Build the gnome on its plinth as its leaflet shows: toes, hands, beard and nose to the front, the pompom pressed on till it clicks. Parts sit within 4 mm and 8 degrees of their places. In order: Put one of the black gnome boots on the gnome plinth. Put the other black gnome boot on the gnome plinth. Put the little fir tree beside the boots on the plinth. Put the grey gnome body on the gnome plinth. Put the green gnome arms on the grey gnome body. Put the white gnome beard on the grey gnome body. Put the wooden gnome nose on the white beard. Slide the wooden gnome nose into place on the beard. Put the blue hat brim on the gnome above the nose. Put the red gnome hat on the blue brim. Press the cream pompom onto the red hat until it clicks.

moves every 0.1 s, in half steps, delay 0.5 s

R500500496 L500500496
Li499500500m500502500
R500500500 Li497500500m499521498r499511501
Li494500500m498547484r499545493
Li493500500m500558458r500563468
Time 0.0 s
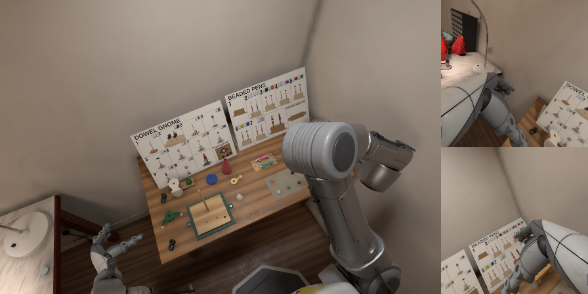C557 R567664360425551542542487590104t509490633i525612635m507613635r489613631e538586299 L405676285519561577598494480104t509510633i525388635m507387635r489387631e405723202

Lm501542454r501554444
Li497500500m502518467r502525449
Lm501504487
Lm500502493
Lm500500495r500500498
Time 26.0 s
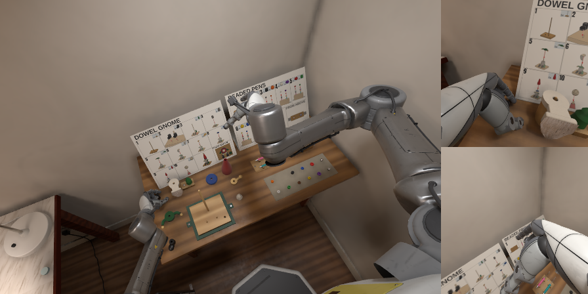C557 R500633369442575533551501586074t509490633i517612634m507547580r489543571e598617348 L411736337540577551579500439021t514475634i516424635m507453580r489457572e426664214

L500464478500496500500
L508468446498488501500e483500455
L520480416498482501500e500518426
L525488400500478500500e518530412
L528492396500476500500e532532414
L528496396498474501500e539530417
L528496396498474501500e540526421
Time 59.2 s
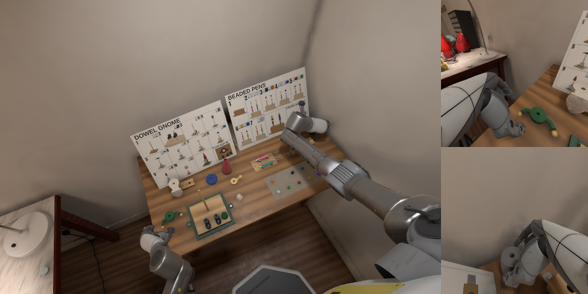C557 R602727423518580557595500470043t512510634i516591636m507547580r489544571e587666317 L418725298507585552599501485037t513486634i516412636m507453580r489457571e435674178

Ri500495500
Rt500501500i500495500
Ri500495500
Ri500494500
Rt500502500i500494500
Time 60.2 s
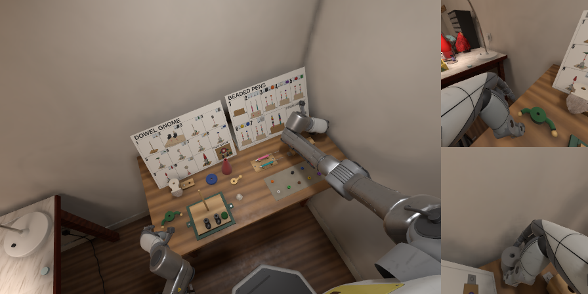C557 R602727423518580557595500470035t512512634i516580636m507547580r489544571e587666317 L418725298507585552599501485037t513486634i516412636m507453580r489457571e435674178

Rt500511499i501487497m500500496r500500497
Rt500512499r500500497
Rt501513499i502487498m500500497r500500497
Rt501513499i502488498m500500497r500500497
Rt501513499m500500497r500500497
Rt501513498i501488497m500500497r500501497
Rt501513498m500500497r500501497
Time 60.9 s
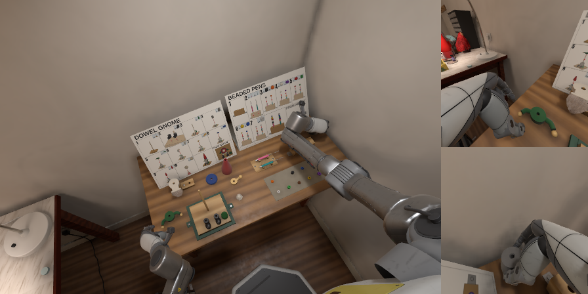C557 R602727423518580557595500470032t512513634i516576635m507547578r489544569e587666317 L418725298507585552599501485037t513486634i516412636m507453580r489457571e435674178

Rt501513498m500500497r500501497
Rt501513499m500500497r500501497
R499496494
R499494494t501513499m500501498r500501499
hold
R501496493
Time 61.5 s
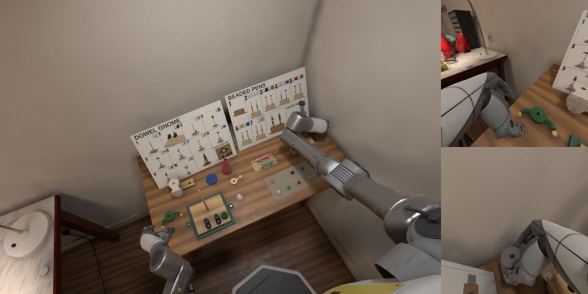C557 R602727423518580557595500470031t512513634i517575636m507547572r489545563e587666317 L418725298507585552599501485037t513486634i516412636m507453580r489457571e435674178

hold
hold
R497474495
R492452493500498500500
R474440480500488500500
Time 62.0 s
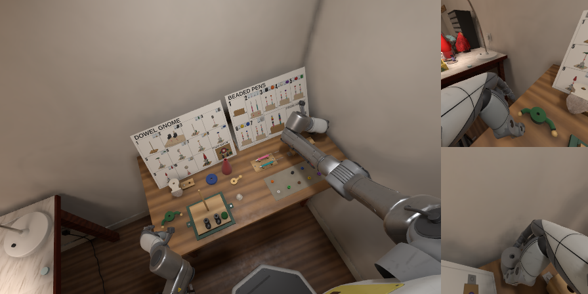C557 R602727423518580557595500470032t512513634i517575635m507548569r489546561e587666317 L418725298507585552599501485037t513486634i516412636m507453580r489457571e435674178

R453442466502478499500
R433448453502470499500e527524461
R422456448500464500500e526522462
R419460447500462500500e521520462
R417462448500462500500e517516467
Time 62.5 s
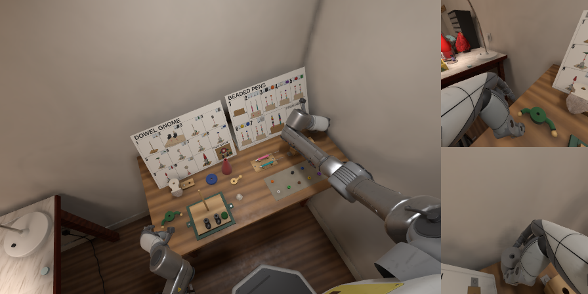C557 R602722422518580557596500471032t512513634i517575635m507548569r489546561e589667316 L418725298507585552599501485037t513486634i516412636m507453580r489457571e435674178

R417462448500462500500e515512472
R416462446500460500500e515510477
R416460446500460500500e512506480
R419460447500460500500e509504486
R417460448500462500500e507502492
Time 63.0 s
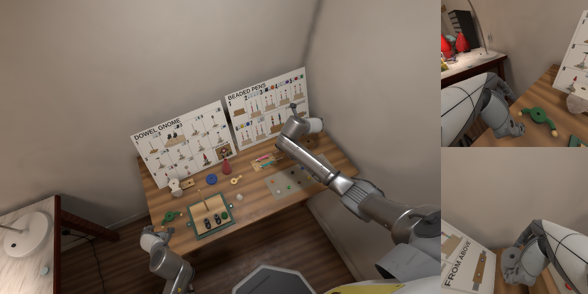C557 R582708410500580560600500501032t512513634i517575635m507548569r489546561e598674303 L418725298507585552599501485037t513486634i516412636m507453580r489457571e435674178

R417462448500462500500e505502497
R417460448500460500500e504498500
R416460446500460500500e504498503
R419460443501460502500e503496505
R422460441499460503500e503496505
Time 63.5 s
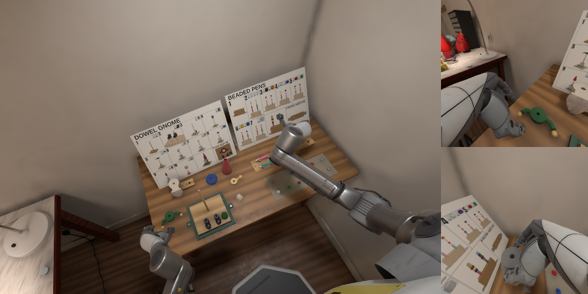C557 R560698397480580557594499535032t512513634i517575635m507548569r489546561e603678294 L418725298507585552599501485037t513486634i516412636m507453580r489457571e435674178

R427460436498460501500e504496507
R430460433500460500500e503496510
R430460430500460500500e503496510
R431460427500460500500e500494513
R433460426500462500500e497494515
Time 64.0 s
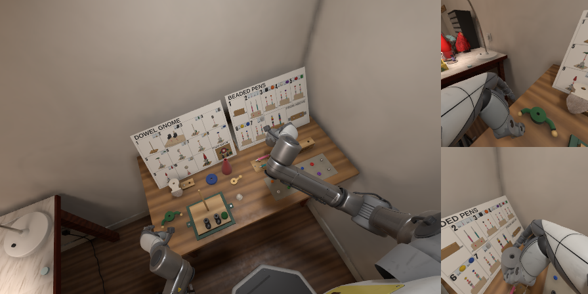C557 R539688383462580547577499564032t512513634i517575635m507548569r489546561e604678293 L418725298507585552599501485037t513486634i516412636m507453580r489457571e435674178

R435462426498462501500e494494519
R433460426498460501500e489492522
R433460426500460500500e484492526
R432460425500460500500e481490528
R432460425498460501500e474490529
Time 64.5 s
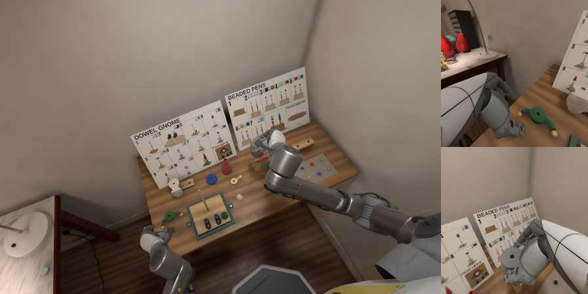C557 R522678367450580532553499585032t512513634i517575635m507548569r489546561e604678293 L418725298507585552599501485037t513486634i516412636m507453580r489457571e435674178

R430460426498460501500e469490532
R431460427500460500500e464488534
R434460428500462500500e461486533
R438462431498464501500e460486532
R448470443498470501500
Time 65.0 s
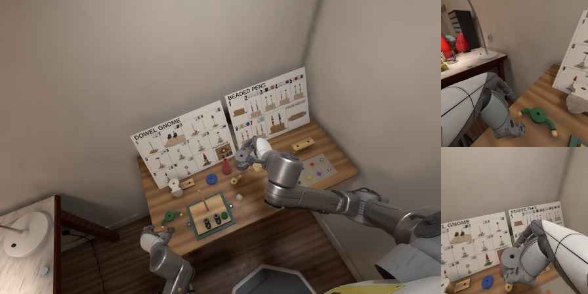C557 R503667346442580512518499598032t512513634i517575635m507548569r489546561e600677298 L418725298507585552599501485037t513486634i516412636m507453580r489457571e435674178

R463478458500478500500
R479488477500488500500
hold
hold
hold
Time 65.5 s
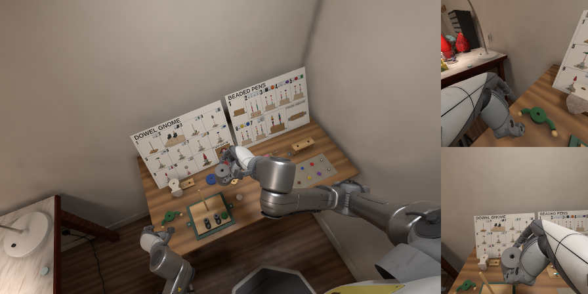C557 R486657328441580492486499599032t512513634i517575635m507548569r489546561e588674305 L418725298507585552599501485037t513486634i516412636m507453580r489457571e435674178

hold
hold
R498502496
hold
hold
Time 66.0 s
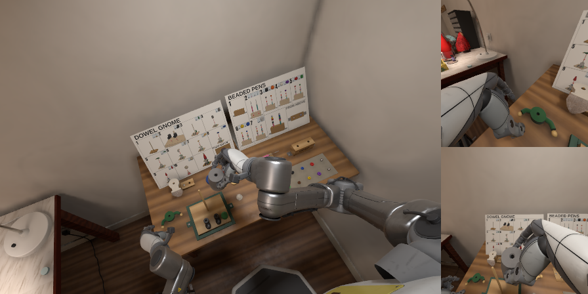C557 R483655324442580488478499598032t512513634i517575635m507548569r489546561e584673307 L418725298507585552599501485037t513486634i516412636m507453580r489457571e435674178

hold
R477502490
R452504484
R426506479e446496505
R419508478e442494505
R440516484500498500500
R468522490
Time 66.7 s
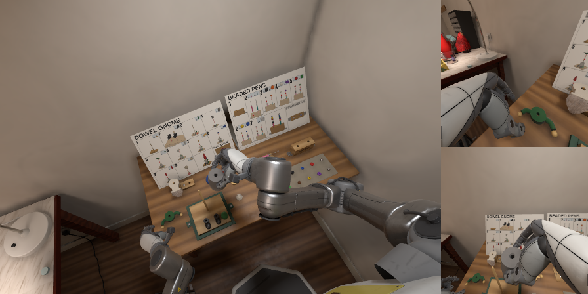C557 R483656324442580488478500598032t512513634i517575635m507548569r489546561e584673307 L418725298507585552599501485037t513486634i516412636m507453580r489457571e435674178

R490524494
R500524496
R500530496
R497542495t503514499m500501499r500501499
R498562496e539512484
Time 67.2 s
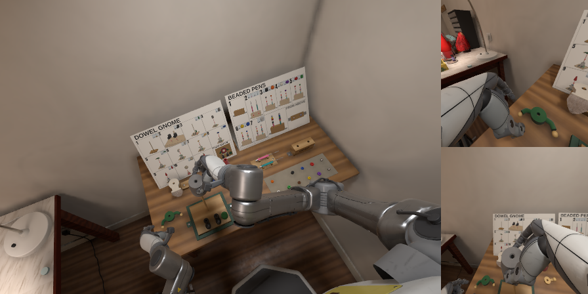C557 R466659320442581487478500597032t512513634i517575635m507548569r489546561e570673307 L418726298507585552599500485037t513486634i516412636m507453580r489457571e435674178

R500578496e546514481
R503590496t503513499e546516476
R500592496e541514475
R500590496e535512475
R500590496e530510476
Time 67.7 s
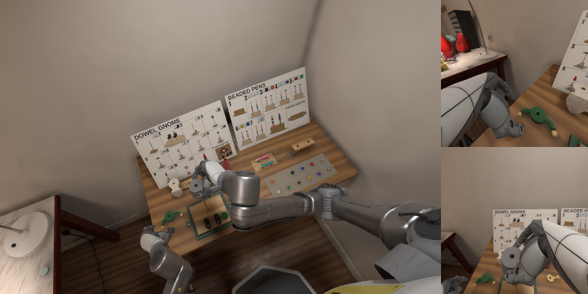C557 R465666320442580487478500597032t512513634i517575635m507548568r489546561e573675303 L418725298507585552599501485037t513486634i516412636m507453580r489457571e435674178

R500592496e524510477
R499592498e520508478
R499590498e514508479
R501584497e508508480
R500570496t504513499i501488497e503506485
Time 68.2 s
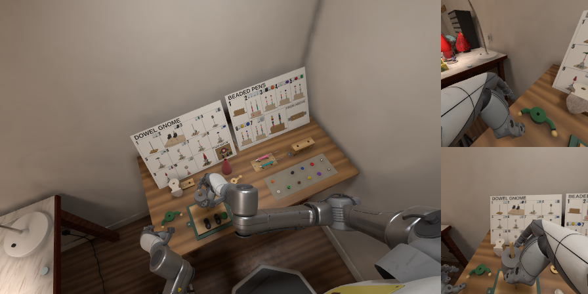C557 R465691320442580487477500597032t513514634i516575635m507549568r489547560e583679296 L418725298507585552599501485037t513486634i516412636m507453580r489457571e435674178

R500552496t504513499e500502491
R501534497t504513499e498500496
R501524497t503513499e498500501
Rt503513499
R499504498t503513499
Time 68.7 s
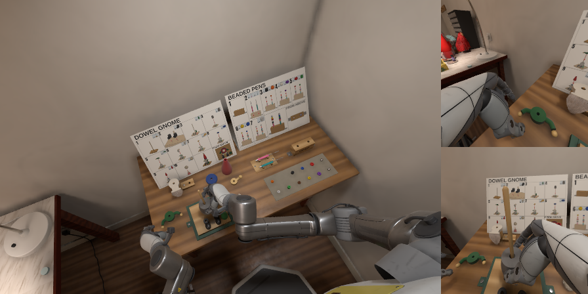C557 R465715320442580487477500597032t513514634i516575635m507549568r489547560e587682288 L418725298507585552599501485037t513486634i516412636m507453580r489457571e435674178

hold
Rt503513499
Rt503513499
Rt503513499
hold
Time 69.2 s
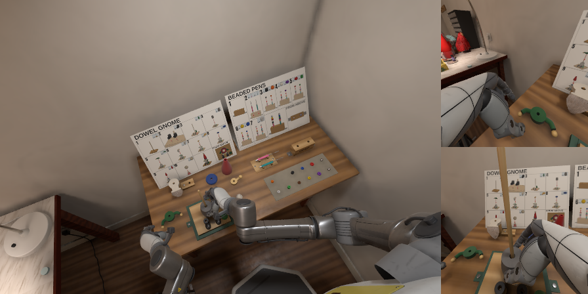C557 R465722320442580487477500597032t512513634i516575635m507549568r489547560e587683286 L418725298507585552599501485037t513486634i516412636m507453580r489457571e435674178

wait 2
Rt502506500i501494499 L503510519
Rt500501500i500499500 L506522542502498499500
R500500500t500499500i500501500 L510536564
L511544569499498498500
Rt500499500i500501500 L507544553e520508579
R500500496i500501500 L503540528e514504554
Rt499496500i500505500m500500501r500500501 L501526506e510502533
R500496496t499493500i500512500m500499505r500498505 Le506500521
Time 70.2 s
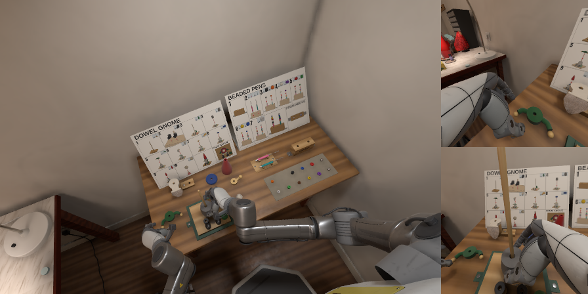C557 R465722320442580487478500597033t512513634i516576635m507549568r489547560e587683286 L419728302507585553599500486037t513486634i516412636m507453580r489457571e436675183

R508478498t499495500i500512500m500499506
R519458502t500499500m500500506r500499506
R543446509498502501500t500503500m500500506r500499506
R565442521500504500500t500504500m500499506r500499505e558482531
R567436535501510502500t500504500r500499504e556480534
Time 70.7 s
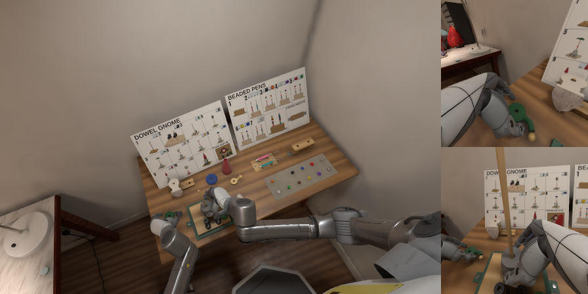C557 R465722320442580487478500597036t512511634i516577635m507549568r489547560e587683286 L421738314507585552599499487037t513486634i516412636m507453580r489457571e441678196

R557428545501516502500m500499503e539482532
R546424551499520503500t500502500e522484529 L499500498
R543420552501522502500
R542420555501522502500t500501500
R543420557501522502500e507482535
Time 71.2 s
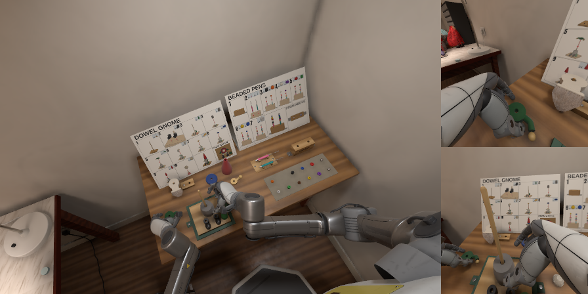C557 R474711323441580487479500598045t512508634i516590635m507548577r489544569e595681288 L421738314508585553599500487037t513486634i516412636m507453580r489457571e441678196

R543420554501522502500e504480538
R543420554501522502500e499480538
R542420555501522502500e496480540
R542420555501522502500e494478541
R542420555501522502500e491476543
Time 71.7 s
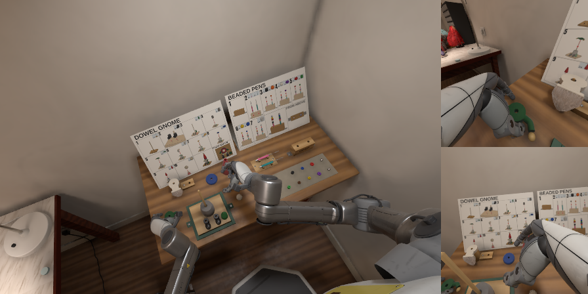C557 R487691337438579498496500600042t512510634i516590635m507547580r489544571e602678294 L421738314507585553599500487037t513486634i516412636m507453580r489457571e441678196

R542420555501524502500e490474546
R542418555501524502500
R542418555501522502500
R542418555501522502500
R541420553501524502500e485462550
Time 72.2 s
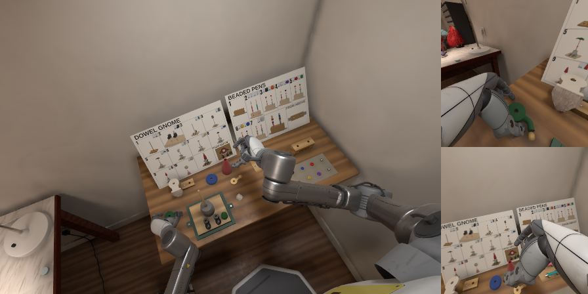C557 R499670353437577510516500599041t512511634i516590635m507547580r489544571e602674302 L421738314507585552599500487037t513486634i516412636m507453580r489457571e441678196

R540422551501522502500e486460552
R536426549501520502500e486462548
R529440539501516502500e488468538
R520456526502512499500
R510478511502508499500
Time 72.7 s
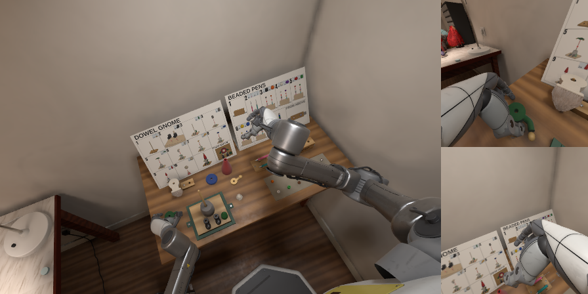C557 R511649369438576522535501594041t512511634i516590635m507547580r489544571e598667313 L421738314507585552599500487037t513486634i516412636m507453580r489457571e441678196

R503492501
R500498496
hold
hold
hold
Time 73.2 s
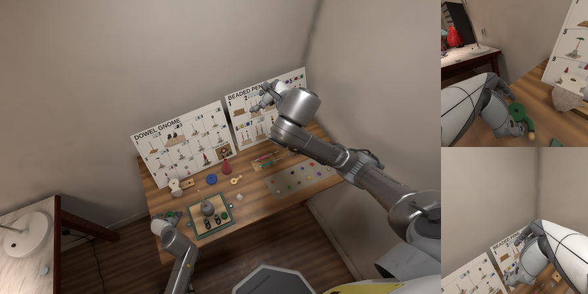C557 R520633381441575532549501587041t512511634i516590635m507547580r489544571e595659324 L421738314507585552599500487037t513486634i516412636m507453580r489457571e441678196

L499500498
R499498494
L499500498
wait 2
Lt500496501i500503500
Lt501495501i500505500
Lt501496500i500505500
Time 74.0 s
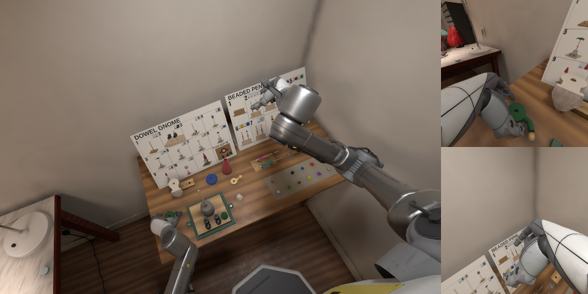C557 R521632381442574533551501586041t512511634i516590635m507547580r489544571e594658325 L421738314507585552599500487037t513486634i516412636m507453580r489457571e441678196

Li500505500
Lt500498500i500505500
Lt500498500i500506500
Lt500497500i500506500
Lt501496500i500506500
Lt501496500i500503500
Li500505499
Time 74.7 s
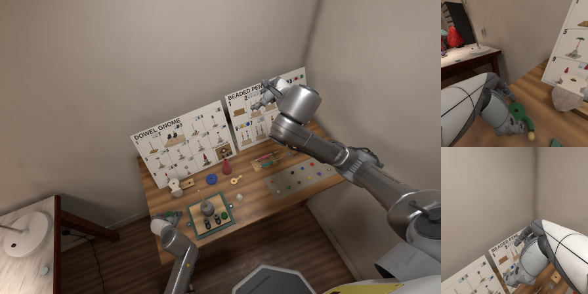C557 R521632381442574533551501586041t512511634i516590635m507547580r489544571e594658325 L421738314507585552599500487030t513481634i516417636m507453580r489457571e441678196

Lt500492499i501509498m500500498r500500498
Lt501489498i502513497m500500496r500500497
Lt501488497r500500497
Lt501487497i501513497m500500497r500500497
Lt501487498m500500497r500500497
Lt501487498m500500497r500500497
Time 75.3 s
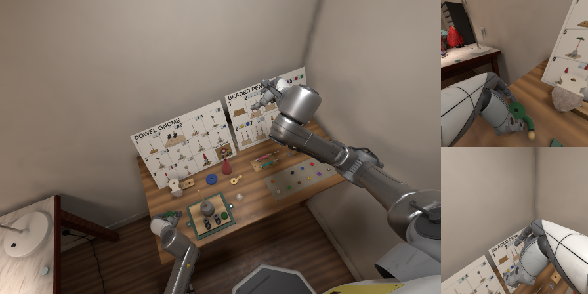C557 R521632381442574533551501586041t512511634i516590635m507547580r489544571e594658325 L421738314507585553599500487025t514479634i516423636m507453580r489457571e441678196

Lt501488498m500500497r500499497
Rt500501500i500496500 L501488497t501488498m500500497r500499497
Rt501504500i500493500 L501468497t501488498m500500497r500499497
Rt501508500i500490500 L506448495t501487498m500500497r500499497e488492508
Rt501509500i500489500 L517432494500502500500t501487498m500499497e485490506
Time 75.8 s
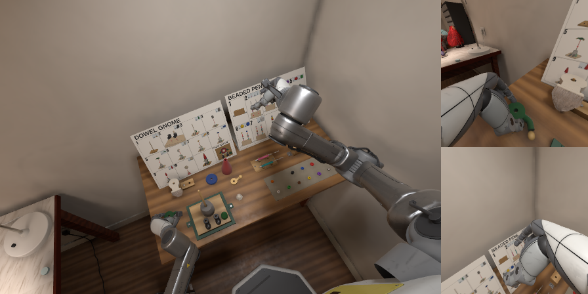C557 R521632381442574533551501586041t512511634i516590635m507547580r489544571e594658325 L421738314507585552599500487023t514478634i516425635m507453575r489456567e441678196

Rt501509500i500495500 L531422491500506500500t501488498r500499498e486492503
Rt501507500i500495500 L545416491500508500500t501488498r500499499e491496505
Rt500503500i500499500 L553414489500508500500t501488498m500499499r500499499e493496508
Ri501493499m500500499 L555414490500510500500t501487498e494496514
Ri500498500m499500500 L555414490500510500500t500487498e497496520
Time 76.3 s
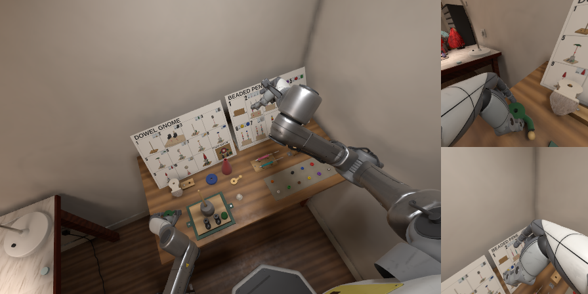C557 R521632381442574533551501586035t513514634i516584635m507547580r489544571e594658325 L421732314507585553599500487023t514478634i516425635m507453570r489455562e440677195

Rt501503500 L554414488500510500500t500487498e498498526
Ri500499500 L554414488500510500500t500488498e499498532
Rt501508499i501493499m500500498r500500498 L554414488500508500500t500488498e500496540
R498498496t500502500i499500500m500501500r500499500 L555414490499508498500t500487498e502496548
Ri499502500r500500501 L555414490499510498500t500487498e505496554
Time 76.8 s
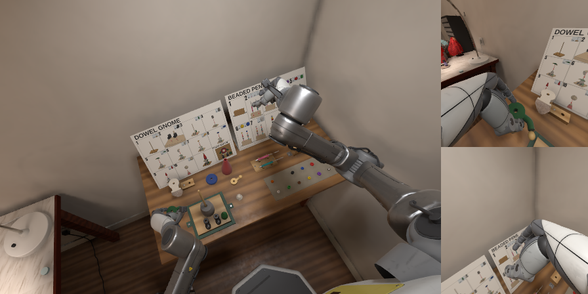C557 R521632381442574533551501586022t514523634i516576635m507547580r489544571e594658325 L433710312511585552598500480024t514478634i516425635m507451567r489454560e437676192

L553416489500510500500t500487498e506496560
Rm500500501 L551418490500510500500t500487498e509494565
L545430491500508500500t500487498e509494565
L534446492500506500500t500488498e509492556
L521466494t500487498
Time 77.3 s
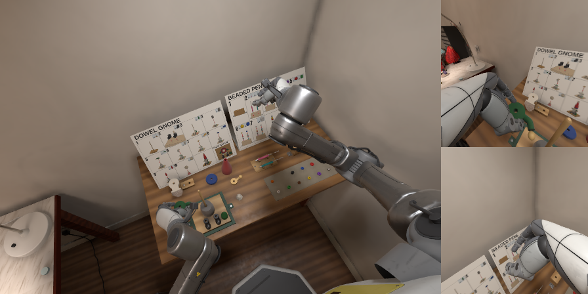C557 R521632381442574533551501586014t515529634i517571635m506547579r489544570e594658325 L447687309515585551596500473024t514478634i516425635m507451567r489454560e436675196

Lt500487498
Lt500487498
Lt500487498
Lt500487497
L505502509499502498500t499487497
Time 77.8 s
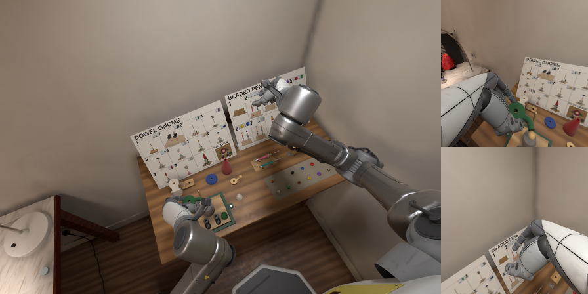C557 R521632381442574533551501586017t515527634i516574635m507547580r489544572e594658325 L459668307518584550594500466024t514478634i516425635m507451567r489454560e438674207

L512504528t499488498
L518510545t499488498
L520516553t499488498
L517520543t499487498e512492545
L510522520500500500500t499487498e506494524
L500522500t499487498
